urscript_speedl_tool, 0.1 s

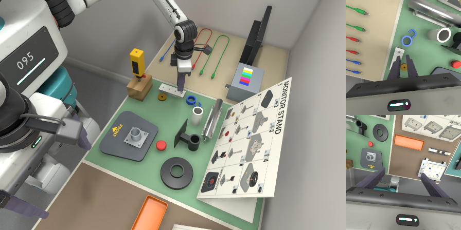R -190 413 143, 0 100 0, -33 0 -94, 128. L 59 687 632, -1 100 -1, 7 -1 -100, 20. Base. Camera 770, 3 82 57, 100 -4 0

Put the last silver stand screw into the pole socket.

speedl(in_tool([0.000, 0.000, 0.000, 0.00, 0.00, 0.00]), a=5) # right
rq_move(0) # right
speedl(in_tool([0.032, -0.047, 0.092, 0.02, 0.01, 0.15]), a=5) # left
rq_move(216) # left
set_base([0.000, 0.000, 0.00])
